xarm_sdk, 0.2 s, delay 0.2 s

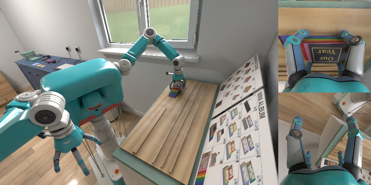R 456 -162 208, -1 -1 -100, 0 100 -1, 126, tips 0 -73 123, 72 0 123, 0 72 123, -72 0 123. L 245 613 31, -1 0 -100, -91 42 1, 98, tips 0 56 124, 56 0 123, 0 -56 123, -56 0 123. Base. Camera 814 -109 611, -70 44 -56, 60 79 -13
right.set_servo_cartesian([456.1, -162.5, 208.3, -179.5, -0.4, 180.0])
right.set_gripper_position(850)
right.move_thumb(0.0, -72.6, 123.2)
right.move_index(72.4, 0.0, 123.3)
right.move_middle(0.0, 72.4, 123.3)
right.move_ring(-72.4, 0.0, 123.3)
left.set_servo_cartesian([244.9, 613.5, 30.5, 179.4, 0.0, -114.6])
left.set_gripper_position(663)
left.move_thumb(0.0, 55.6, 123.5)
left.move_index(55.7, 0.0, 122.9)
left.move_middle(0.0, -56.1, 123.3)
left.move_ring(-56.3, 0.0, 123.2)
base.move(0.0, 0.0, 0.0)

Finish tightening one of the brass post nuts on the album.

right.set_servo_cartesian([456.1, -162.6, 208.2, -179.5, -0.4, 180.0])
left.set_servo_cartesian([244.8, 613.6, 70.1, 179.4, 0.0, -114.7])
left.set_gripper_position(662)
left.move_thumb(0.0, 55.7, 123.5)
left.move_index(55.3, 0.0, 123.0)
left.move_middle(0.0, -55.9, 123.4)
left.move_ring(-55.9, 0.0, 123.3)
base.move(-0.1, 0.2, 0.0)
